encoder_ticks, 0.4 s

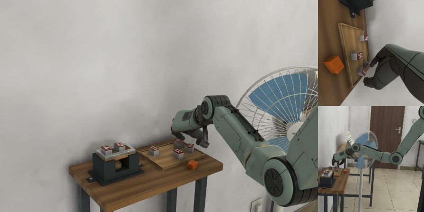R joints 32 20 83 2 -50 -57, 670 -383 57, 14 -64 -75, 98 18 3, 26, tips 19 25 148, 20 87 150, 8 53 89, -14 49 79. Torso joints 699. Camera 57 592 563, 58 -75 -32, -78 -62 3
2410,2279,2998,2072,1484,1401,26,19,25,148,20,87,150,8,53,89,-14,49,79,699

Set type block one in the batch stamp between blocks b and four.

2429,2277,2958,2150,1518,1306,18,20,30,148,20,82,150,8,52,89,-14,49,79,699
